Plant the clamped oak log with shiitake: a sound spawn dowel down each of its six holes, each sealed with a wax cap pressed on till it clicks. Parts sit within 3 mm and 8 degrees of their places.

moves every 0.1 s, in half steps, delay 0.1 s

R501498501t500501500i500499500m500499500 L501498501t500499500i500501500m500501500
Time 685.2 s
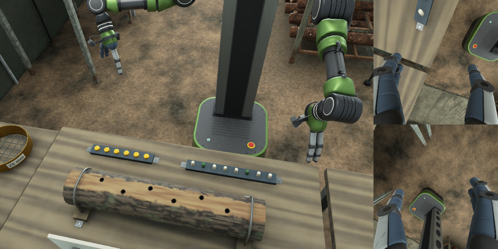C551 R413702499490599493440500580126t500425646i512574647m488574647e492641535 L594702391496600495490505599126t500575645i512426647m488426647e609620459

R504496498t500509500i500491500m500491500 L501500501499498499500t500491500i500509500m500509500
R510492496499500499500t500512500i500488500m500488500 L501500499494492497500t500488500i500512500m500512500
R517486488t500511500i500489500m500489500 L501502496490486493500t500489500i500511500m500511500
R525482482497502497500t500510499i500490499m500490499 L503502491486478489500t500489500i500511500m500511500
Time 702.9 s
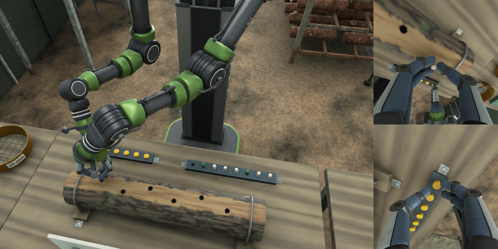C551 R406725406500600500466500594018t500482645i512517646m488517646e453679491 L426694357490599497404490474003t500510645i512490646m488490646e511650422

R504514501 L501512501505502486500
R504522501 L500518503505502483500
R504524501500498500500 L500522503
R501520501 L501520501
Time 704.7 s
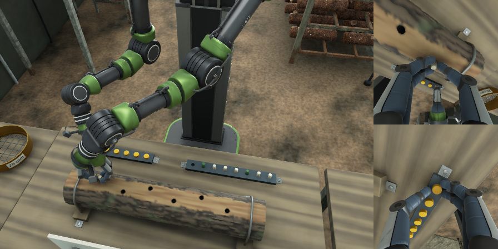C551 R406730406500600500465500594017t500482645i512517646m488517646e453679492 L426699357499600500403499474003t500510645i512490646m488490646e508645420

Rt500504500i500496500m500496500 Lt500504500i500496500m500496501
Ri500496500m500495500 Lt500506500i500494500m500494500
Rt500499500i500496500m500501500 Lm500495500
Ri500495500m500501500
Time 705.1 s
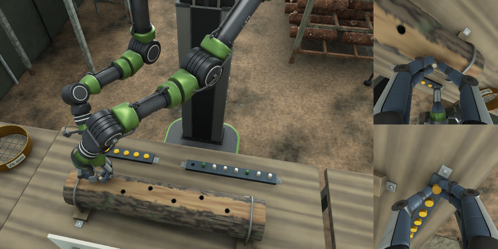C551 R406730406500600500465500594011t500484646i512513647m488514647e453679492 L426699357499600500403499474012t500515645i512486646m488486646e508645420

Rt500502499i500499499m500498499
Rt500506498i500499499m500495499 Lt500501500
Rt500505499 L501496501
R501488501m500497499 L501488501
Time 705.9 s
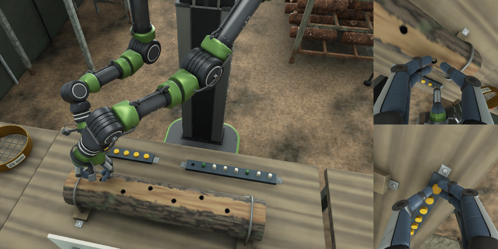C551 R406726406500600497465503594010t500485646i512512646m488514647e454679493 L427696358496600498404496473015t500517645i512484646m488484647e512650423

R510424490469496503500 L610478536482486524500
R514420480469496503500 L627490541484484526500
R516420469470496505500 L631498542485484524500
R520426459475496503500m500496499 L631506542489484523500
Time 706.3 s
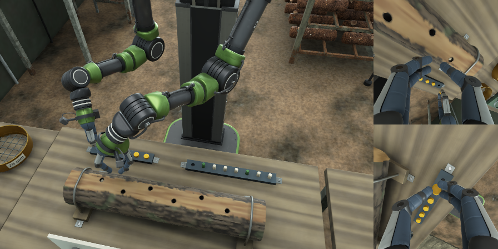C551 R408713403498598478463519591010t500485646i512512646m488514647e457679497 L445692363482598487408479467015t500517645i512484646m488484647e532668438

R524432451480496503500 L630512541492484517500
R527438443 L628516540497486511500
R528444439496498502500 L628520540502486507500
R531448433499496501500 L627522538504486504500
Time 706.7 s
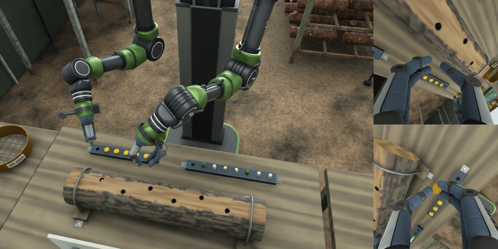C551 R412702394496595468461528588010t500485646i512512646m488514647e454679493 L467694369473595481414468460015t500517645i512484646m488484647e549677453

R532456431499496501500t500504498 L625526540504484501500
R532462429499496501500 L622530540504484501500
R534468427 L620536540504484501500
R535474423501496501500 L618542539504486501500
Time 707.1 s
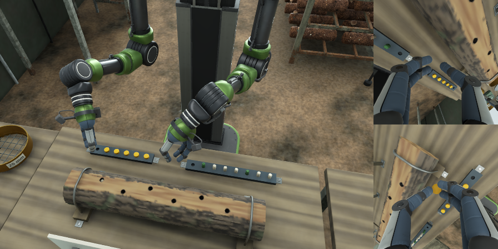C551 R417694382496595468458528587010t500486645i512512646m488514647e449678484 L489699376473594481419467452015t500517645i512484646m488484647e561679468

R537480421506496500500 L617548537504486501500
R536488419514496500500 L613558536504484501500
R535496420524496498500 L604568533503484500500
R530506429530496498500 L584572528501486499500
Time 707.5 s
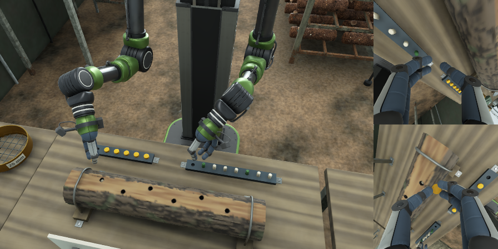C551 R423691367497596473456523587010t500486645i512512646m488514647e445676469 L509708382474595481424467444015t500517645i512484646m488484647e566677484

R523512442532498498500 L561570520501488499500
R516516460534498496500 L537558513500490497500
R511516477531498497500 L520546508
R505512491521500498500 L509528505500496497500
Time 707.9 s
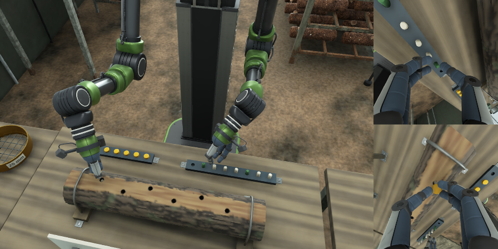C551 R427694357499600495455504589010t500486645i512512646m488514647e442670453 L520721385476595480428469438015t500517645i512484646m488484647e567676491

R503508497510500498500m500495498 L503516503
R501504501 L500506503
hold
hold
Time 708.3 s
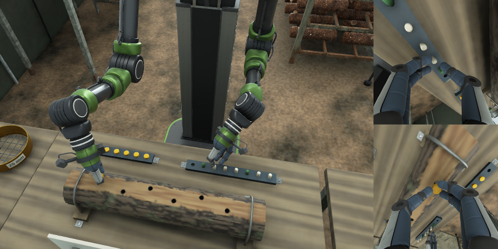C551 R427696357500600500455500589010t500486645i512512646m488514647e442669451 L520723385477595480429469437015t500517645i512484646m488484647e567676491

hold
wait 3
L499500501
hold
hold
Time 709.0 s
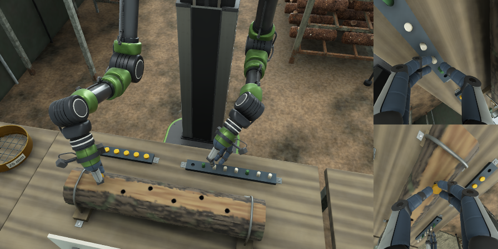C551 R427696357500600500455500589010t500486645i512512646m488514647e442669451 L520723385477595480429469437015t500517645i512484646m488484647e567676491

hold
R499506501 L497510500
R497514503t500503500 L494522497
R499518504t500502500m500496499 L493526496
R500518503i500499500 L496524496
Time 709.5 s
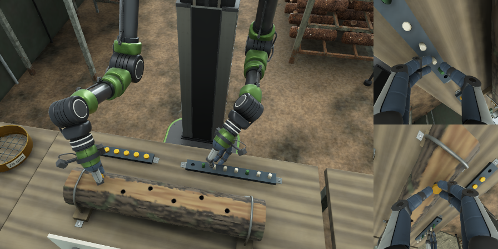C551 R427698357500600500455500589010t500485646i512512646m488514647e442669452 L519726384477595480429469437015t500517645i512484646m488484647e567676490

R501514501m500497499 L497518497
R501510501 L499510499
hold
Rt500502499
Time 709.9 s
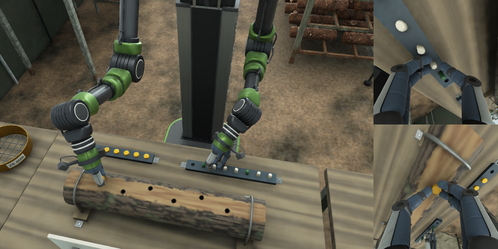C551 R427700357500600500455500589011t500485646i512512646m488514647e442669453 L519729384477595480429469437015t500517645i512484646m488484647e567676490

hold
hold
hold
Rm500498500
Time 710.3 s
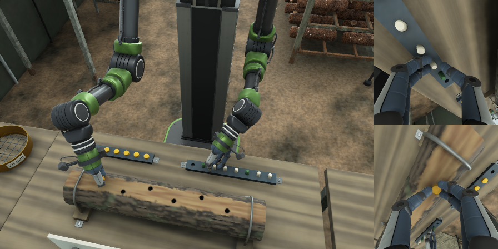C551 R427700357500600500455500589011t500485645i512512646m488514647e442669453 L519729384477595480429469437015t500517645i512484646m488484647e567676490

Rt500501500i500499500m500499500
Rt500499500i500501500m500501500
Rt500498500i500502500m500502500
Rt500496500i500504500m500503500
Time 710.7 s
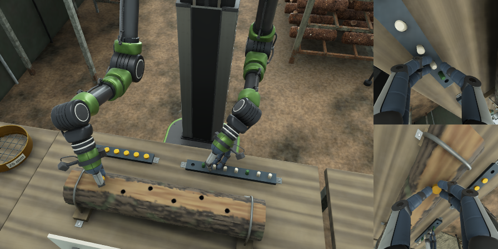C551 R427700357500600500455500589012t500484646i512513647m488515647e442669453 L519729384477595480429469437015t500517645i512484646m488484647e567676490

Rt500496500i500504500m500504500
Ri500504500
Rt500499500i500503500
R500496503 Lt500496500i500504500m500504500
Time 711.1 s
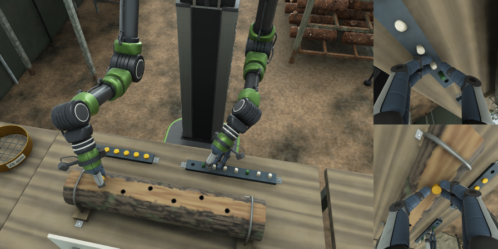C551 R427700357500600500455500589020t500480646i512517647m488518647e442669453 L519729384477595480429469437015t500517645i512484646m488484647e567676490

R500482503 Lt500495500i500505500m500505500
R499468504 Lm500505500
R489470520 Lt500495500i500505500m500505500
R482484536 Lt500495500i500505500m500505500
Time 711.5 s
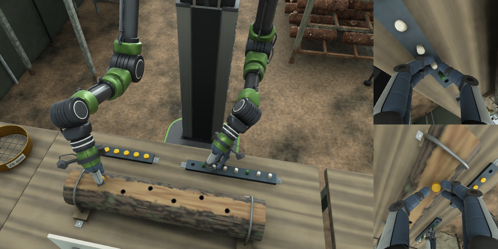C551 R426696359500600500455500589021t500480646i512518647m488519647e442669452 L519729384477595480429469437004t500511646i512490647m488490647e567676490

R484504534 Lt500498500i500505500m500505500
R491516521 L500500503i500501500m500503500
R496524510 Lt500497499i500502499m500502499
R500528506
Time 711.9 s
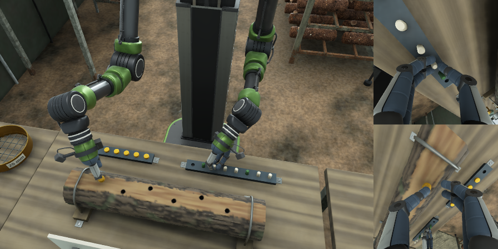C551 R424698362500600499455501589021t500480645i512518647m488519647e442671456 L519729384477595480429469437003t500511646i512491647m488492647e567676490

R500528506501500501500 Lt500496499i500503499m500503499
R499532507 Lm500503499
hold
Rt500497502
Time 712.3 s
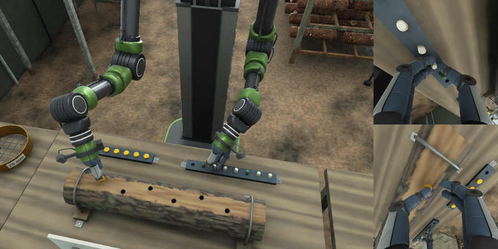C551 R425699362500600498455502589019t500482644i512518647m488519647e442671457 L519729384477595480429469437001t500510646i512491647m488492647e567676489

R497528509
Rt500496503
hold
hold
Rt500495504
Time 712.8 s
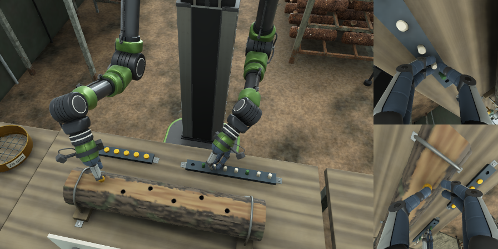C551 R425699362500600497455503589019t500482644i512518647m488519647e442671457 L519729384477595480429469437001t500510646i512491647m488492647e567676489

L497500497
L496500496
Rt500494503
Rt500494503 L496500499
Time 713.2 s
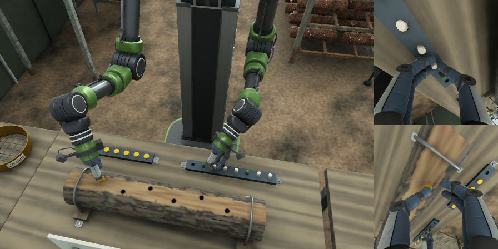C551 R425698362500600497455503589019t500482645i512518647m488519647e442671457 L519729384477595480429469437001t500510646i512491647m488492647e567676489

hold
Rt500493503
hold
R497516506 L499494499
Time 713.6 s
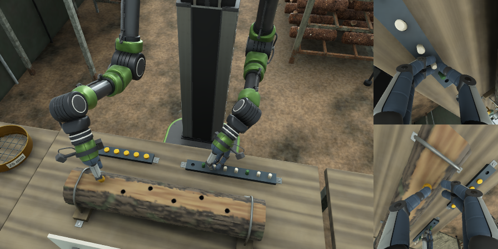C551 R424698362500600497455503589019t500482645i512518647m488519647e442671457 L519729384477595480429469437001t500510646i512491647m488492647e567676489

R500488503 L499484499
R500468506501502501500t500500501i500498500m500497499 L497466497
R500456511487502502500i500499500m500498500 L494446497499502501500
R496458533477502503500t500504499i500499500 L483424492497506500500
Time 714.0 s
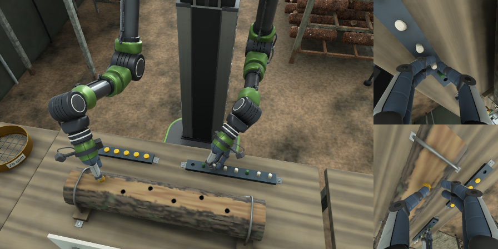C551 R424696362500600498456502590022t500478647i512518647m488518647e442671457 L518725383477595480429469437001t500510646i512492647m488492647e567677489

R491472561472502503500t500502499 L466406487497512500500
R486488578469504503500 L443400476496514499500
R485506582469504501500t500501499 L426404465496514499500
R483518581472504501500 L410416455496514499500
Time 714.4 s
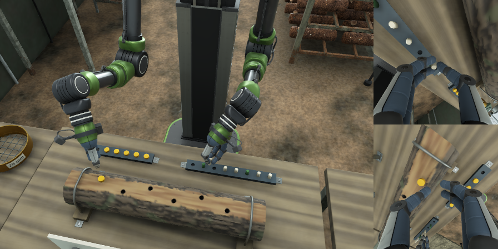C551 R422691374498598478457519588018t500482646i512517647m488517647e446677474 L510708379476595479424468444000t500509646i512492647m488492647e565678480

R485528580477502500500 L401428450496514499500
R485534577484504502500 L396440447496514499500
R487538574492504500500 L391448446496514499500
R487544571 L389456446496514499500
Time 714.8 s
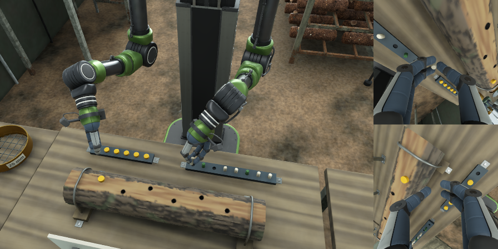C551 R420696385497595468459528587018t500482645i512517647m488517647e453679491 L494697371475595479419468450000t500509646i512492647m488492647e558678462

R489548567500502500500 L386462443497514497500
R489554561501504499500 L383470443497514497500
R488560555504504498500 L383474443498514496500
R490566548511504497500 L383482440501514493500
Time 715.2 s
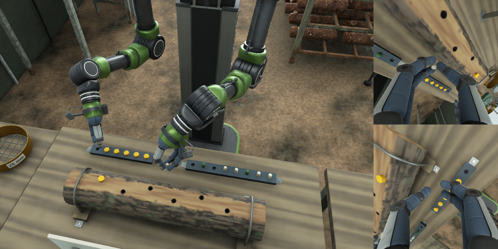C551 R417706398497595468461528588018t500482645i512517647m488517647e459678501 L471691360476595480414469459000t500510646i512492647m488492647e545674445

R492570540521504498500 L383488440508514486500
R495568531530504498500 L388498443514514483500
R498562520532502498500 L403506451517512480500
R497550511534502496500 L426514462518510478500
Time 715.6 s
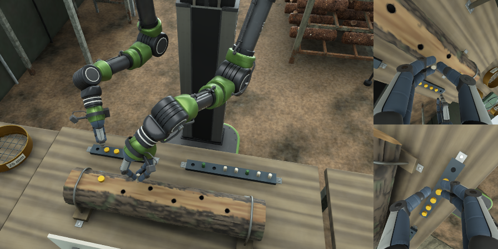C551 R416718404498598483463516592018t500482645i512517647m488517647e459678500 L451690350484598488409481464000t500510646i512492647m488492647e528663428

R499536504532502498500 L450518474519508480500
R501522501528502499500 L471516486515506484500
R503512500517500500500 L490512496
L499506501
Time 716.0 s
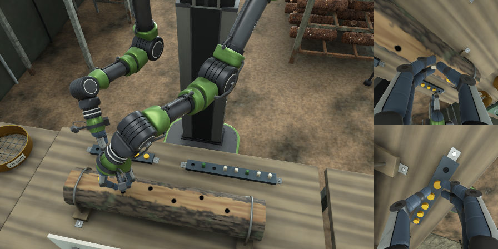C551 R416724404500600499464501593018t500482645i512517647m488517647e455679495 L444693347494600498406494467000t500510646i512492647m488492647e519652419

hold
hold
hold
hold
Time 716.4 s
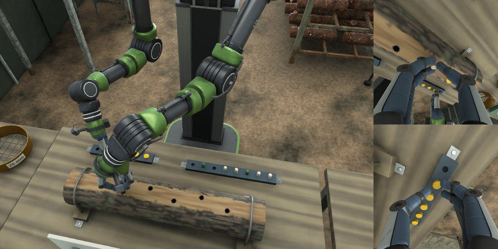C551 R416724404500600500464500593018t500482645i512517647m488517647e455679494 L444694347495600498406494467000t500510646i512492647m488492647e519652419

hold
hold
L504498501
L507498504
hold
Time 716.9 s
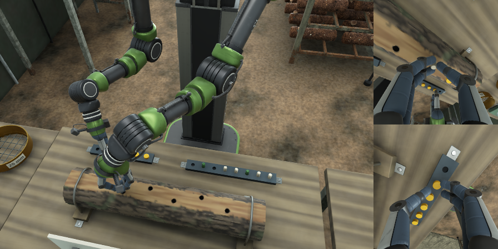C551 R416724404500600500464500593018t500482645i512517647m488517647e455679494 L444694347495600498406494467000t500510646i512492647m488492647e519652419

L506498503
hold
hold
R503510503 L501506501501500496500
R504522504 L501514501503500491500
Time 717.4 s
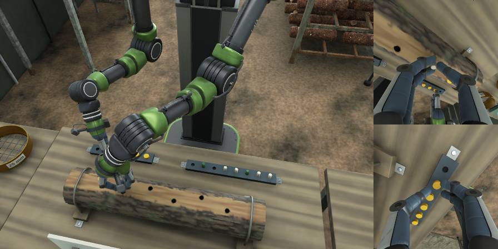C551 R416725404500600500464500593018t500482645i512517647m488517647e455679494 L444694347495600498406495467000t500510646i512492647m488492647e519653419

R504528504 L501520501503500491500
R503526503 L501522501
R501518501 L501518501
R503510500 L503516503
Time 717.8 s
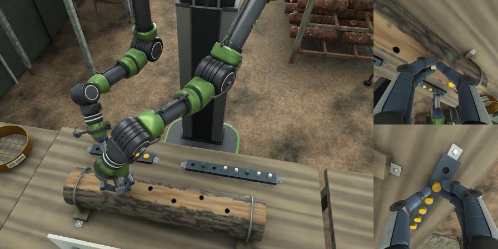C551 R416729405500600500464500593018t500482645i512517647m488517647e455679495 L444698347499600500406499467000t500509646i512492647m488492647e518651418

R503504500
hold
L501500501
Rm500500499
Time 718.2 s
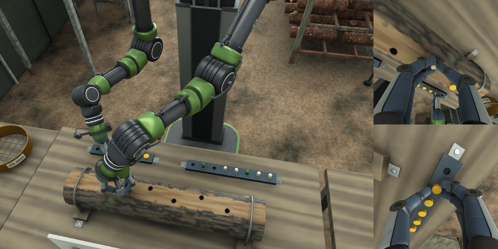C551 R416730405500600500464500593018t500482645i512517647m488517647e455679495 L444699347499600500406499467000t500509646i512492647m488492647e518651419

hold
R501500501t500504500i500496500m500495500
Ri500495500m500496500 Lt500500499i500499499m500499499
Rt500504500i500495500m500496500 Lt500504500i500495500m500495500
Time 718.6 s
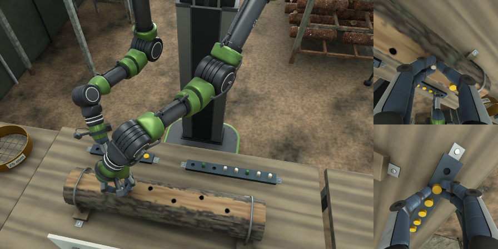C551 R416730404500600500464500593014t500484645i512516647m488515647e455679495 L444700347499600500406499467000t500509646i512492647m488492647e518651419

Rt500498500i500495500m500499500 Lt500507500i500493500m500492500
Rt500498500i500498500 Lt500507500i500493500m500493500
Rt500504499i500498499m500497499 Lt500504500m500495500
Ri500497499m500496499 Li500498500m500498500
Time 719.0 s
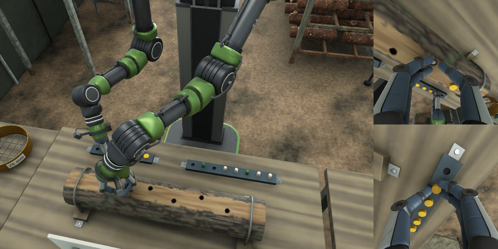C551 R416730405500600500464500593012t500483645i512512647m488514647e455679495 L444700347499600500406499467015t500517646i512485646m488485647e518651419

Rt500506499
R501498501i500497499 L501496501
R501488501 L501488501
R501476501497500500500i500496498 L506478503499500501500
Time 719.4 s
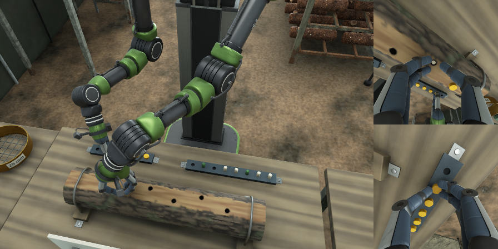C551 R416729405500600500464500593010t500485646i512512647m488513647e455679495 L444699347499600500406499467015t500517646i512484647m488484647e518651418

R503458500489500500500 L521468509493498507500
R504444498479498499500 L546464522486494514500
R513424490473496499500 L580470538482490522500
R518410478470494499500 L610480550481486523500
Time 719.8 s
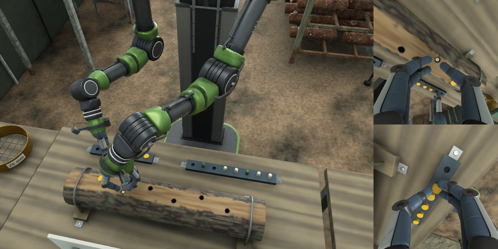C551 R417719403500599488462511592010t500485646i512512646m488513647e457679498 L453693350490599491408488464015t500517646i512484647m488484647e525660425

R526406461469494501500 L630492558481484523500
R531410447469494501500 L634502559484484523500
R537420433473494502500 L634510559486484520500
R541430426479492502500 L631516559490484516500
